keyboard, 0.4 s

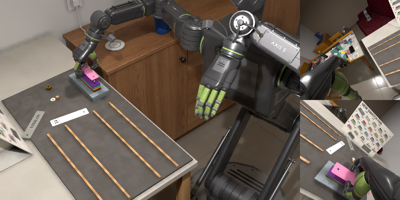R -317 1013 1363, 0 100 1, -80 0 -60, 19, tips 17 22 107, 17 68 108, 6 45 63, -10 43 56, -22 42 50. L 127 755 857, 0 100 0, 67 0 74, 96, tips 15 12 123, 21 -106 124, 4 -106 125, -13 -107 122, -28 -104 102. Base. Camera 1945, -4 65 76, 100 6 0

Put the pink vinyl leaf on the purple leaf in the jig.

R> f1 s1 x15
